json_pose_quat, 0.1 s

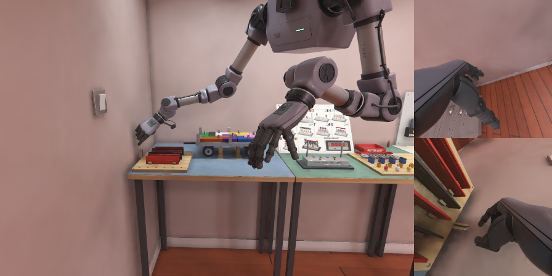R 572 -507 88, 50 -45 -74, 62 78 -5, 12, tips 15 27 124, 22 65 126, 5 43 74, -11 40 66, -27 38 60. L 340 301 222, -1 9 -100, -100 4 2, 96, tips 15 12 123, 26 -105 124, 5 -106 125, -16 -106 122, -40 -102 103. Base. Camera 696 763 415, -35 -90 -24, -93 36 0
{"right": {"position": [0.572, -0.507, 0.088], "rotation": [0.333, 0.299, 0.883, -0.142], "gripper": 0.012, "thumb": [0.015, 0.027, 0.124], "index": [0.022, 0.065, 0.126], "middle": [0.005, 0.043, 0.074], "ring": [-0.011, 0.040, 0.066], "little": [-0.027, 0.038, 0.060]}, "left": {"position": [0.340, 0.301, 0.222], "rotation": [0.027, -0.691, 0.721, 0.038], "gripper": 0.096, "thumb": [0.015, 0.012, 0.123], "index": [0.026, -0.105, 0.124], "middle": [0.005, -0.106, 0.125], "ring": [-0.016, -0.106, 0.122], "little": [-0.040, -0.102, 0.103]}, "base": [0.000, 0.000, 0.000]}

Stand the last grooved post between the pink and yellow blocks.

{"right": {"position": [0.572, -0.507, 0.085], "rotation": [0.333, 0.302, 0.882, -0.144], "thumb": [0.015, 0.026, 0.124], "index": [0.023, 0.066, 0.126]}}
